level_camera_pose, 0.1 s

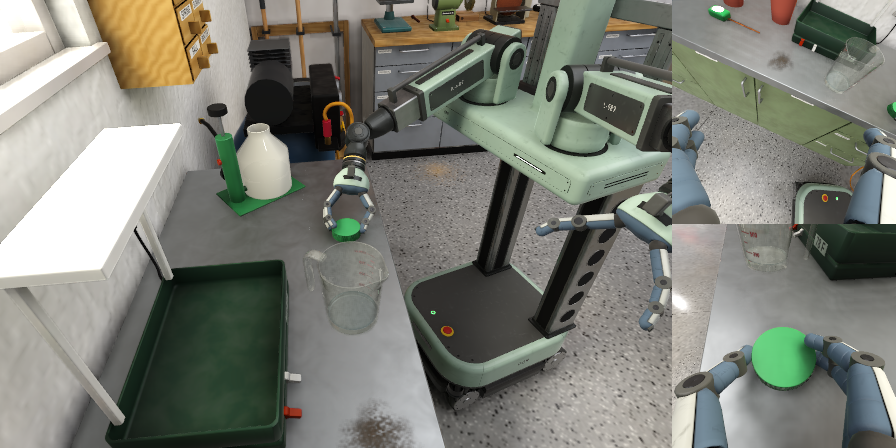R -1 610 772, -15 57 -80, -99 -11 10, 58, tips 0 -41 145, 12 30 146, -12 39 147. L 348 435 414, -70 68 -22, -42 -14 90, 126, tips 0 93 134, 12 -92 135, -12 -92 135. Camera 1537, -3 62 79, 100 4 0
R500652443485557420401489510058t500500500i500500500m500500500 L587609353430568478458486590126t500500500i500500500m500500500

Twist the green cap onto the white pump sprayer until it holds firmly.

R498647445485557420401489510041t500510499i500496500m500487499 L578608359429568485467486593126
